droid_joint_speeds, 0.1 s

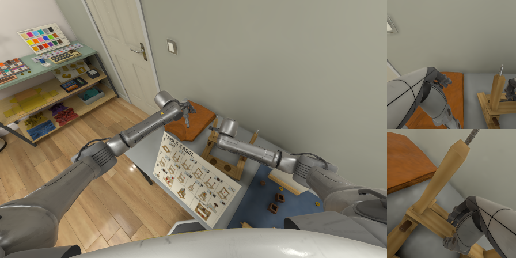R joints 27 37 -56 97 16 -87 91, 585 -257 91, -18 3 -98, 81 -57 -16, 28, tips 14 23 134, 26 67 135, 7 68 135, -12 47 60. L joints 46 19 -52 83 40 -57 51, 692 -57 214, -19 -37 -91, -95 30 8, 104, tips 9 10 133, 25 -112 135, 6 -113 135, -11 -113 131. Torso joints 883. Base. Camera 132 -9 825, 62 -6 -79, -11 -99 0

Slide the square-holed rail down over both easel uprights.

[-0.02, -0.01, -0.01, -0.01, -0.02, 0.01, 0.01, 0.87, 0.000, 0.000, 0.000, 0.000, 0.000, 0.000, 0.000, 0.000, 0.000, 0.000, 0.000, 0.000, 0.00, 0.00, 0.00, -0.01, 0.00, 0.00, 0.00, 0.00, 0.000, 0.000, 0.000, 0.000, 0.000, 0.000, 0.000, 0.000, 0.000, 0.000, 0.000, 0.000, 0.000, 0.000, 0.000, 0.00]
